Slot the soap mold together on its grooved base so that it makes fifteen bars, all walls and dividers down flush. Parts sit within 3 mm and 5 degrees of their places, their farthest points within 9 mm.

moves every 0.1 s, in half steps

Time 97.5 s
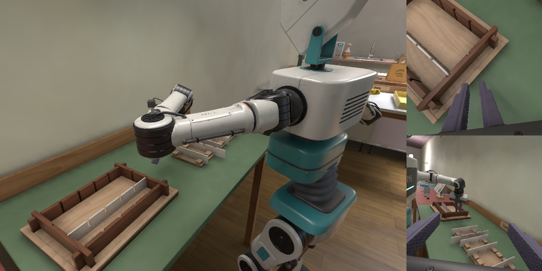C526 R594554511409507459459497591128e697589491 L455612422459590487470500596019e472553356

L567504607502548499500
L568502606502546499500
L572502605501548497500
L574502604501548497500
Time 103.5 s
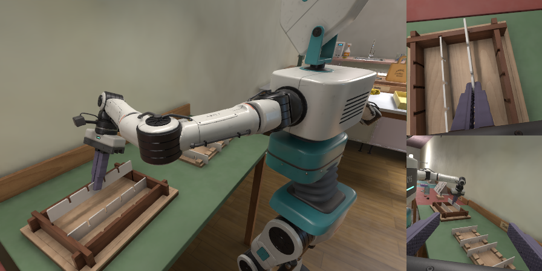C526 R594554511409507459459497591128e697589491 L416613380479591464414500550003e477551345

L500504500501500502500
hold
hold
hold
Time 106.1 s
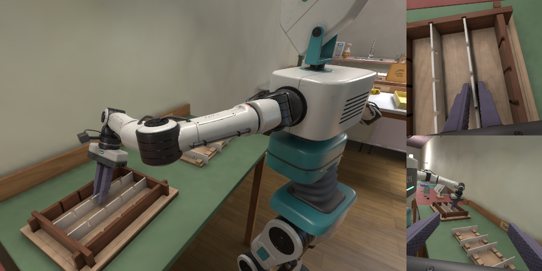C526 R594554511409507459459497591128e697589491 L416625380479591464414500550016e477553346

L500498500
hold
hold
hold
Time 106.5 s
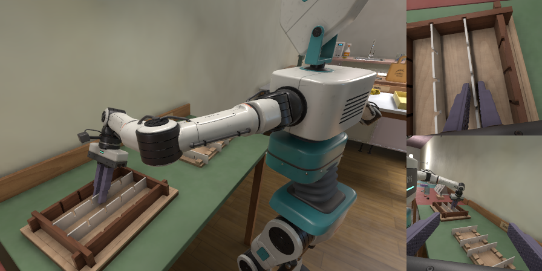C526 R594553511409507459459497591128e697589491 L416625380479591464414500550016e477552346

hold
hold
hold
hold
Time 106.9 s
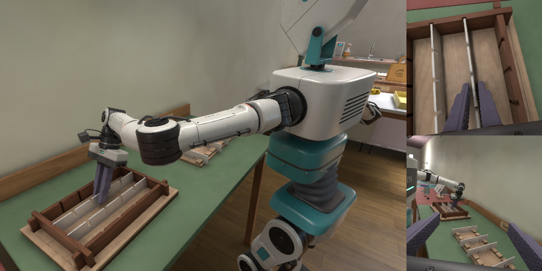C526 R594553511409507459459497591128e697589491 L416625380479591464414500550016e477552346

hold
hold
L500494500
L500482500
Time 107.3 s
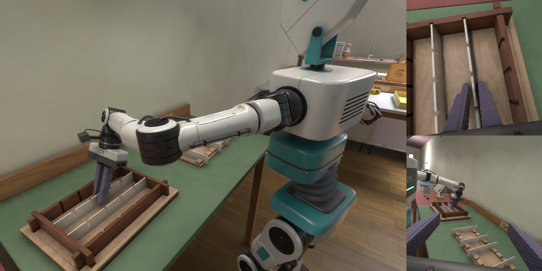C526 R594554511409507459459497591128e697589491 L416624380479591464414500550016e477552346

L500464500
L500450500
L504450505503502501500
L510458513503504501500
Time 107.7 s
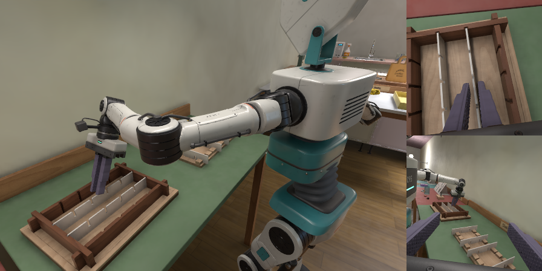C526 R594554511409507459459497591128e697589491 L417615380479591465414499551016e477551345

L523474536505510502500
L540490562510518504503
L554496582516524507500
L565498597519528505500
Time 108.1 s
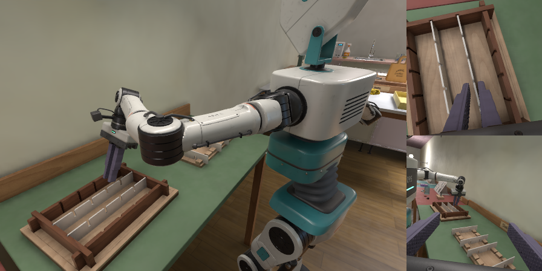C526 R594554511409507459459497591128e697589491 L425611392471592475421492561016e479550343

L569500604519532503500
L573500607519534503500
L573500607518532501500
Re500498500 L573498607517532500500e484502526
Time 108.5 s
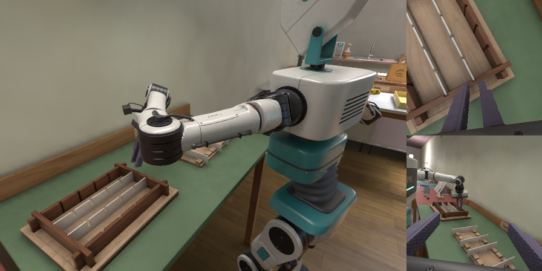C526 R594553511409507459459497591128e697589491 L440611415464593495438481576019e478551345

L575498606515534500500e480502536
L574498604513532499500
L576502603510532498500
L576500603508532499500
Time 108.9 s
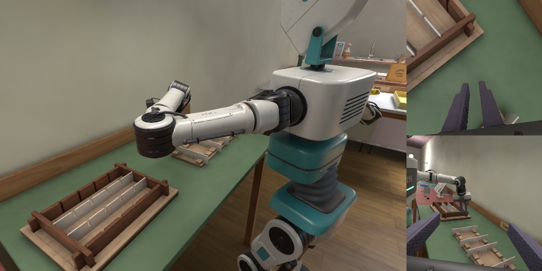C526 R594553511409507459459497591128e697589491 L457611438465593513459473587019e472553355

L575500601506532498500
L575500601504532499500
L575502601500532500500e482512600
L574502600498530501500e489510608
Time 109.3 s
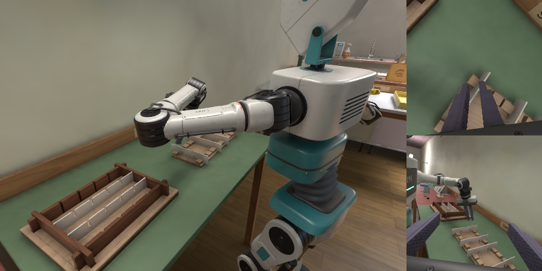C526 R594553511409507459459497591128e697589491 L474611461470593522481471594019e467556376

L574500600497530503500e499508615
L576502599495530504500e510508621
L575502597493530505500e518500620
L573504596491530506500
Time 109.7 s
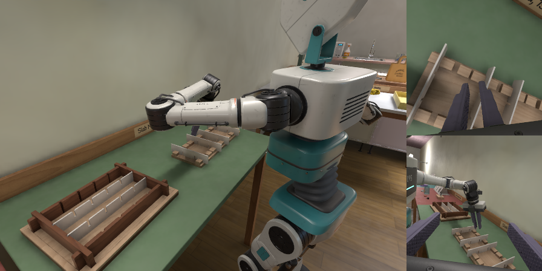C526 R594554511409507459459497591128e697589491 L490611482473593524503476597019e469557403

L574502598490530508500
L574502598489530511500
L573504596490530513500
L574504598491530514500
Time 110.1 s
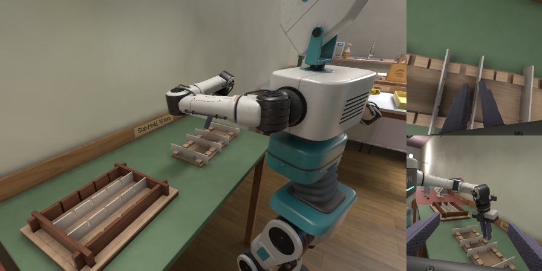C526 R594553511409507459459497591128e697589491 L506612504471593522527486595019e481556429

L571504597491530516500
L568502594492530518500
L558502580493526516500
L545502564496520512500
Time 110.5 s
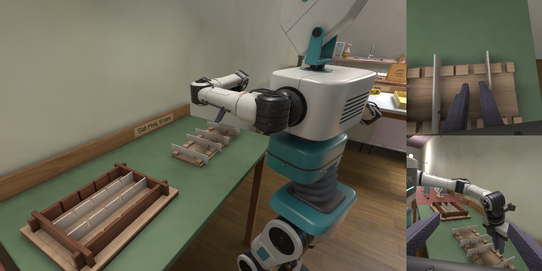C526 R594554511409507459459497591128e697589491 L521613523464591522547498588019e500553448

L525502540499512507500
L509500518
L502500506503502501500
L501500502
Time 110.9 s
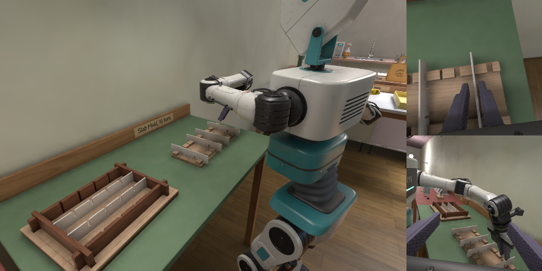C526 R594554511409507459459497591128e697589491 L525613529462590523552500585019e506553452

hold
hold
L500506500
L500514500
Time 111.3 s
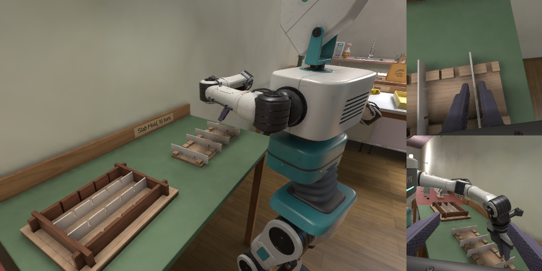C526 R594554511409507459459497591128e697589491 L525614529462590524552500585019e506553452

L500528500
L500542500
L500550500
L500548500
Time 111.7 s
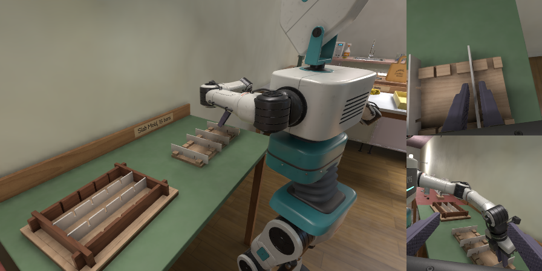C526 R594554511409507459459497591128e697589491 L525623529462590523552500585019e507557452

L500534500
L500518500499500498481
L500506500
L500502500500500500500
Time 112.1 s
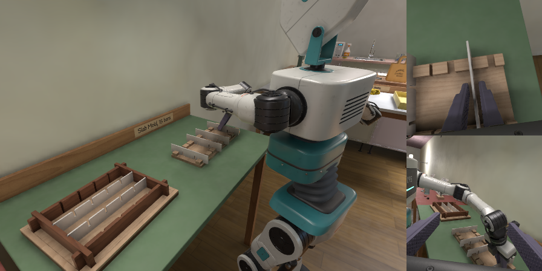C526 R594554511409507459459497591128e697589491 L524627529463590523552500585015e507560452

hold
hold
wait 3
L500494500
L500482500
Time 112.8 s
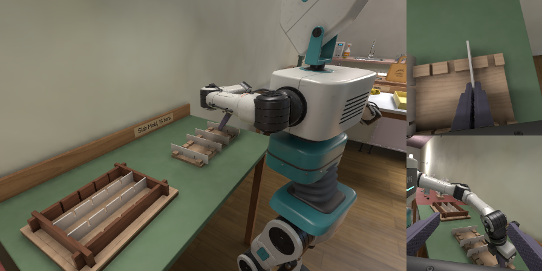C526 R594554511409507459459497591128e697589491 L525626529462590523552500585003e507560452

L500464500
L500450500
L500444500
L497444497
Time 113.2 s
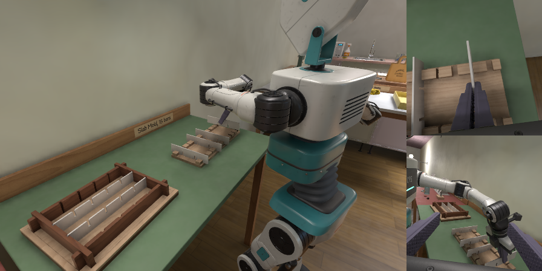C526 R594554511409507459459497591128e697589491 L525616529463590523552500585003e506555452

L487460488
L473476476
L452490455
L433498434
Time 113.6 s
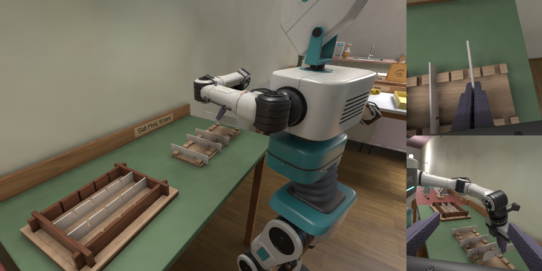C526 R594554511409507459459497591128e697589491 L519610523462590524553500585003e499552447

L420502420
L414502414
L413500412
L415500411
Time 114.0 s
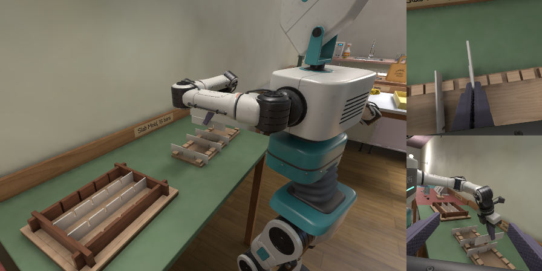C526 R594554511409507459459497591128e697589491 L500610505462589524553499585003e481552429

L416500409498498501500
L418502408e450492391
L422502406497498499500
L423500406
